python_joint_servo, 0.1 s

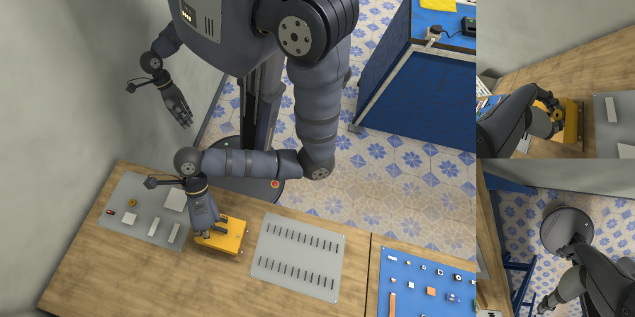R joints -45 9 0 122 39 -75 95, 174 -113 71, 9 92 -37, -8 -36 -93, 96, tips 15 -12 123, 21 106 124, 4 106 125, -13 107 122, -28 104 102. L joints 3 24 -41 114 -18 -105 96, 389 208 105, 1 0 -100, -53 -85 0, 16, tips 15 -31 124, 23 -62 125, 6 -62 125, -10 -43 56, -22 -41 51. Torso joints 875. Base. Camera 424 392 847, -31 -30 -90, -68 73 -1
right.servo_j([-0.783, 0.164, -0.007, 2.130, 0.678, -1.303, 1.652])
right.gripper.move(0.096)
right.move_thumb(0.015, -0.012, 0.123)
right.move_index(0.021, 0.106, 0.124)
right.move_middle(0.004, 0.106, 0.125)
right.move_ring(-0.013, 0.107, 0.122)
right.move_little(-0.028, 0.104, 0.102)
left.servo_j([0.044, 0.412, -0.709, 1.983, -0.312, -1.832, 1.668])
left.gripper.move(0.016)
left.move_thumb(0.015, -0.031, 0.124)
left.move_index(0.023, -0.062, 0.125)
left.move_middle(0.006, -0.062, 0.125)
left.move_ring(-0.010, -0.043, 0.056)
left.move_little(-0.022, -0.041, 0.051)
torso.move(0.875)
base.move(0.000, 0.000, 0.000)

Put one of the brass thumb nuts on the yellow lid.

right.servo_j([-0.780, 0.162, -0.010, 2.126, 0.674, -1.303, 1.654])
left.servo_j([0.039, 0.602, -0.778, 2.063, -0.193, -1.574, 1.469])
left.gripper.move(0.001)
left.move_thumb(0.018, -0.046, 0.120)
left.move_index(0.023, -0.054, 0.123)
left.move_middle(0.006, -0.056, 0.123)
left.move_ring(-0.011, -0.042, 0.056)
left.move_little(-0.021, -0.041, 0.051)
torso.move(0.876)
